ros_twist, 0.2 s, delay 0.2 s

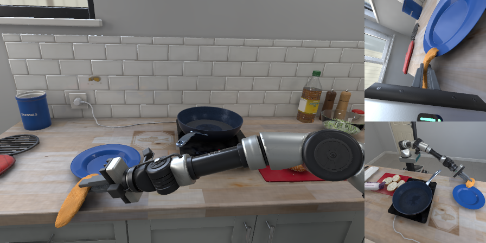R 413 842 37, 38 84 -39, 6 -44 -89, 12. Camera -166 616 487, 92 -8 -39, -8 -100 2

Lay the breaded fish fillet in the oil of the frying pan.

twist: {linear: {x: 0.029, y: -0.001, z: 0.036}, angular: {x: 0.45, y: 0.84, z: -0.51}}
gripper: {position: 0.009}
